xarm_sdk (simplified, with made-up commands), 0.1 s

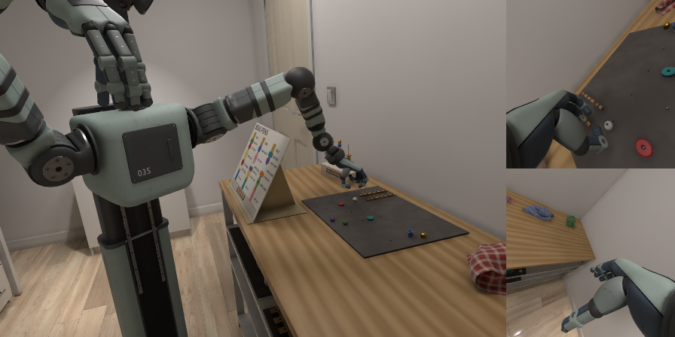R 517 -221 467, 0 0 -100, 100 0 0, 81, tips 13 -10 103, 18 89 104, 3 90 105, -11 90 102. L 326 622 50, 13 -12 -98, -70 -71 0, 15, tips 14 -20 91, 14 -58 92, 5 -37 62, -9 -34 55. Base. Camera 886 -377 482, -70 65 -28, 70 71 -9
right.set_servo_cartesian([516.7, -220.6, 467.0, -179.9, 0.0, 90.0])
right.set_gripper_position(850)
right.move_thumb(12.5, -10.3, 103.3)
right.move_index(17.8, 89.0, 104.3)
right.move_middle(3.3, 89.6, 105.3)
right.move_ring(-10.6, 89.9, 102.2)
left.set_servo_cartesian([326.4, 622.2, 50.3, -179.8, -10.4, -44.6])
left.set_gripper_position(159)
left.move_thumb(14.1, -19.8, 90.6)
left.move_index(14.2, -58.5, 92.0)
left.move_middle(4.8, -36.6, 62.0)
left.move_ring(-8.6, -33.9, 55.1)
base.move(0.0, 0.0, 0.0)

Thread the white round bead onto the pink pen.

right.set_servo_cartesian([516.6, -220.6, 467.1, -179.9, 0.0, 90.0])
left.set_servo_cartesian([326.7, 621.4, 41.0, -179.8, -10.4, -44.6])
left.set_gripper_position(156)
left.move_thumb(14.1, -19.9, 90.6)
left.move_index(14.1, -58.4, 92.0)
left.move_middle(4.7, -36.6, 62.1)
left.move_ring(-8.6, -33.6, 54.5)
